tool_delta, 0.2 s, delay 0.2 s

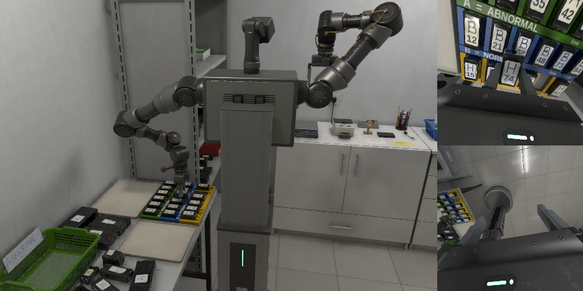R 475 340 1620, 0 100 0, 99 0 -16, 110. L -190 881 1559, 1 100 1, 14 -1 99, 37. Base. Camera 1729, 0 37 93, 100 1 0

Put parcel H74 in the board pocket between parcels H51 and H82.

R500500500500500500500 L452595503501500504497 B500500500
